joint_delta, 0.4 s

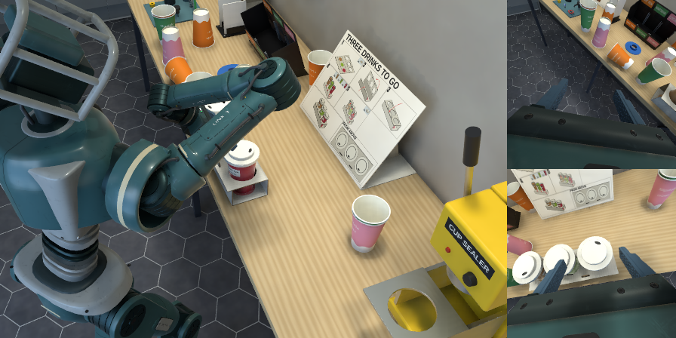R joints 120 27 -114 136 -105 100 144, 386 -169 1074, 55 -43 -71, -63 -78 -2, 97. L joints 68 102 -68 133 -118 46 45, 436 396 1092, 77 -1 -63, -1 -100 1, 84. Torso joints 433. Base. Camera -428 -717 1927, 61 35 -71, 49 -87 0

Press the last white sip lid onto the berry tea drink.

R626423560506679482540503 L499498500500498501501500 B500500500
